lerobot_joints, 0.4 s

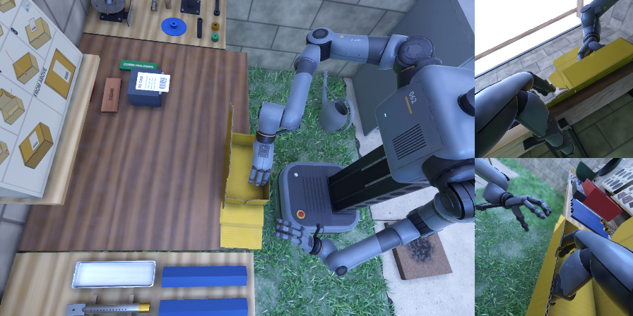R joints 55 42 -64 105 79 -52 -13, 507 53 788, -6 5 -100, 17 98 4, 79, tips 17 -1 124, 28 94 125, 6 95 124, -17 95 121. L joints -30 4 14 100 144 -55 -130, 434 248 714, 91 -30 -28, -27 8 -96, 96, tips 17 13 122, 29 -102 125, 6 -107 125, -18 -107 121. Torso joints 560. Base. Camera 739 360 1636, -16 -38 -91, -99 3 16
{"right_j1.pos": 55.1, "right_j2.pos": 41.5, "right_j3.pos": -64.0, "right_j4.pos": 105.3, "right_j5.pos": 78.8, "right_j6.pos": -52.1, "right_j7.pos": -12.8, "right_grip.pos": 83, "right_thumb_x.pos": 16.8, "right_thumb_y.pos": -1.1, "right_thumb_z.pos": 123.6, "right_index_x.pos": 27.9, "right_index_y.pos": 94.4, "right_index_z.pos": 125.2, "right_middle_x.pos": 5.6, "right_middle_y.pos": 95.0, "right_middle_z.pos": 124.3, "right_ring_x.pos": -16.9, "right_ring_y.pos": 94.8, "right_ring_z.pos": 120.9, "left_j1.pos": -30.3, "left_j2.pos": 3.9, "left_j3.pos": 14.1, "left_j4.pos": 99.5, "left_j5.pos": 144.4, "left_j6.pos": -55.2, "left_j7.pos": -129.6, "left_grip.pos": 100, "left_thumb_x.pos": 17.1, "left_thumb_y.pos": 13.1, "left_thumb_z.pos": 121.8, "left_index_x.pos": 28.6, "left_index_y.pos": -101.7, "left_index_z.pos": 124.9, "left_middle_x.pos": 5.6, "left_middle_y.pos": -107.0, "left_middle_z.pos": 124.6, "left_ring_x.pos": -18.0, "left_ring_y.pos": -107.1, "left_ring_z.pos": 120.8, "t1.pos": 560.1, "forward.pos": 0.0, "left.pos": 0.0, "turn_left.pos": 0.0}

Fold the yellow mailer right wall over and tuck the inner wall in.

{"right_j1.pos": 54.6, "right_j2.pos": 44.1, "right_j3.pos": -62.9, "right_j4.pos": 106.1, "right_j5.pos": 82.5, "right_j6.pos": -53.3, "right_j7.pos": -19.2, "right_grip.pos": 83, "right_thumb_x.pos": 16.8, "right_thumb_y.pos": -1.1, "right_thumb_z.pos": 123.5, "right_index_x.pos": 28.0, "right_index_y.pos": 94.3, "right_index_z.pos": 125.2, "right_middle_x.pos": 5.6, "right_middle_y.pos": 95.0, "right_middle_z.pos": 124.2, "right_ring_x.pos": -16.5, "right_ring_y.pos": 95.0, "right_ring_z.pos": 120.9, "left_j1.pos": -30.2, "left_j2.pos": 3.9, "left_j3.pos": 14.1, "left_j4.pos": 99.5, "left_j5.pos": 144.4, "left_j6.pos": -55.2, "left_j7.pos": -129.6, "left_grip.pos": 100, "left_thumb_x.pos": 17.3, "left_thumb_y.pos": 13.3, "left_thumb_z.pos": 121.1, "left_index_x.pos": 28.7, "left_index_y.pos": -105.5, "left_index_z.pos": 123.1, "left_middle_x.pos": 5.6, "left_middle_y.pos": -107.3, "left_middle_z.pos": 124.2, "left_ring_x.pos": -18.4, "left_ring_y.pos": -106.4, "left_ring_z.pos": 121.0, "t1.pos": 560.1, "forward.pos": 0.0, "left.pos": 0.0, "turn_left.pos": 0.0}
